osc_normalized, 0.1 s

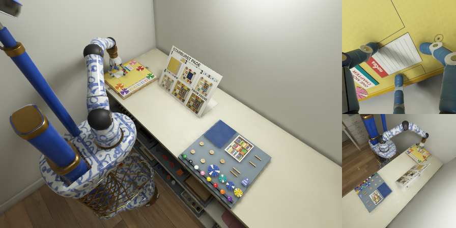R 432 469 34, 1 0 -100, -48 88 0, 78, tips 0 -47 146, 40 23 146, -41 23 147. Base. Camera -74 -631 983, 43 44 -79, 72 -70 0

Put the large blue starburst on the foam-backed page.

[0.000, 0.000, 0.019, 0.000, 0.000, 0.000, -0.10, 0.000, 0.000, 0.000, 0.000, 0.000, 0.000, 0.000, 0.000, 0.000, 0.000, 0.000, 0.000]
